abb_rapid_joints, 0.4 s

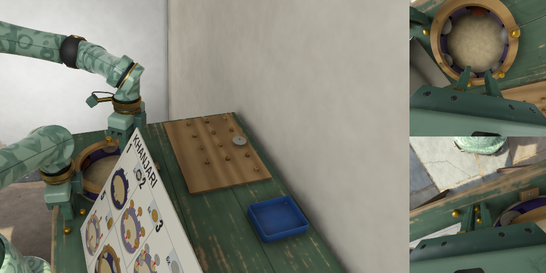R joints 95 7 -111 91 -115 81 -136, 430 15 15, 0 0 -100, -31 95 1, 14. L joints 72 33 -62 87 116 -124 82, 531 181 90, -2 -9 -100, 16 98 -9, 32. Torso joints 331. Base. Camera 781 -471 676, -6 78 -62, 99 13 6
T_ROB_R: MoveAbsJ [95.4,6.5,-111.2,90.8,-115.2,80.9,-136.2], vmax, fine, tool0;
T_ROB_R: g_MoveTo 14.1;
T_ROB_L: MoveAbsJ [72.5,32.6,-61.8,87.3,115.6,-123.8,81.7], vmax, fine, tool0;
T_ROB_L: g_MoveTo 32.0;
Set_torso [330.7];
Set_base [0.0,0.0,0.0];

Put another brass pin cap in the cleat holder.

T_ROB_R: MoveAbsJ [95.3,6.5,-111.3,90.7,-115.2,80.8,-136.2], vmax, fine, tool0;
T_ROB_R: g_MoveTo 0.1;
T_ROB_L: MoveAbsJ [75.5,30.1,-65.3,83.3,113.8,-121.2,97.2], vmax, fine, tool0;
